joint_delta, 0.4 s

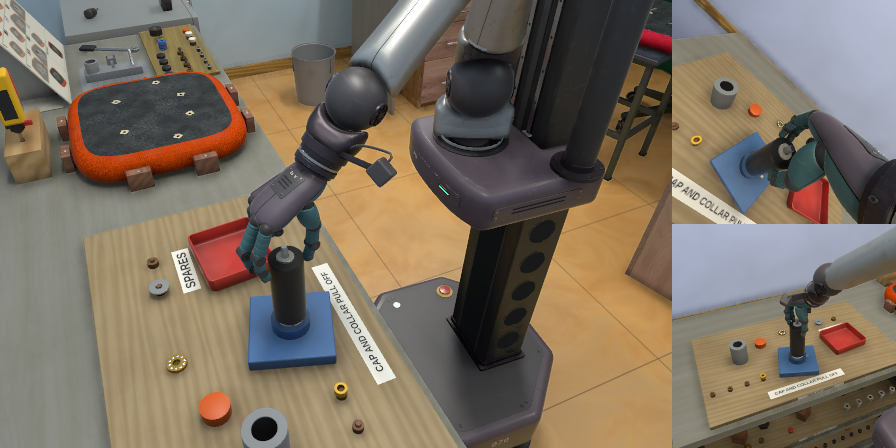R joints -67 18 -41 114 -3 15 23, 482 228 950, 3 1 -100, 98 19 3, 52, tips 15 13 124, 23 80 125, 6 80 125, -10 40 66, -21 39 60. Torso joints 618. Camera 596 759 1478, -25 -72 -65, -94 34 0

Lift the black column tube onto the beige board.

R500500500500500500500477t500502500i500493500m500493500r500500499l500500500
